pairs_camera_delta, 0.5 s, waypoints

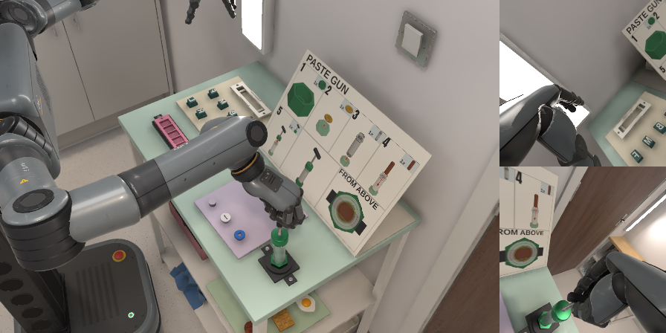R 65 97 1025, 5 66 75, 89 31 -33, 11, tips 16 29 123, 24 54 125, 6 61 125, -13 40 66. L -104 -400 1354, 0 65 76, -95 25 -21, 96, tips 17 13 122, 29 -106 123, 6 -107 125, -18 -107 121. Base. Camera 1038, 0 -65 -76

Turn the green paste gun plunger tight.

R: position x=+3 y=+0 z=-1 rotation rx=-0.5 ry=+44.6 rz=+51.3 grip=-11 thumb thumb_x=+5 thumb_y=+33 thumb_z=-13 index index_x=-1 index_y=-15 index_z=-7 middle middle_x=+0 middle_y=-16 middle_z=-7 ring ring_x=+0 ring_y=+0 ring_z=-5 | L: position x=+1 y=+0 z=+0 rotation rx=-0.1 ry=+0.0 rz=+0.0 | base forward=+0 left=+0 turn_left=+0.0
